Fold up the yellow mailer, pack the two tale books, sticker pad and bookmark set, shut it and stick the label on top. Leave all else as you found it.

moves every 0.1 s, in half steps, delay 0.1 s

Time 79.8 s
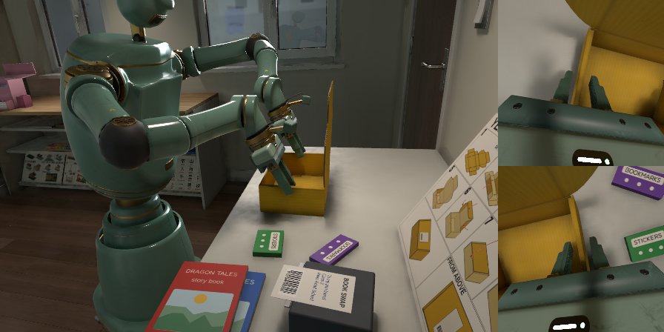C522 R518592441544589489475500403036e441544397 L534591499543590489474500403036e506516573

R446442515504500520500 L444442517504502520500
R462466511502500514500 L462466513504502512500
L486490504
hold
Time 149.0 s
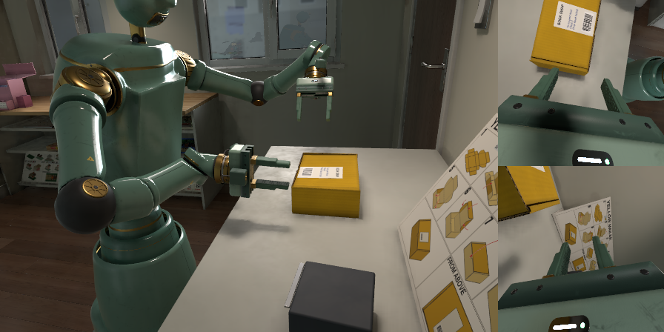C522 R517577425597507476507400498040e429563375 L544569506486582444403500525076e505558581

hold
hold
hold
hold
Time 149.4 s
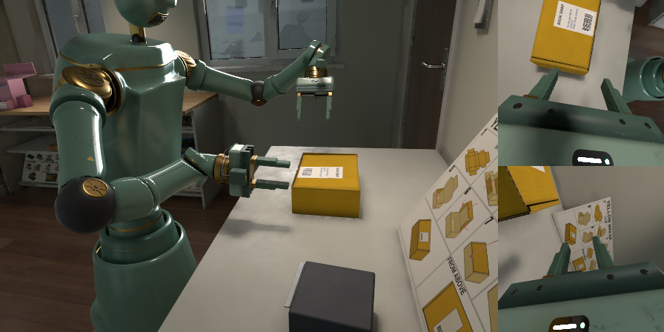C522 R517577425597507476507400498040e429563375 L544569506486582444403500525076e505558581

hold
hold
hold
hold
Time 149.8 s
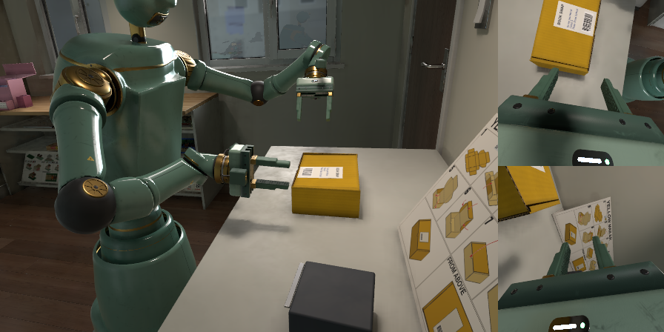C522 R517577425597507476507400498040e429563375 L544569506486582444403500525076e505558581

done
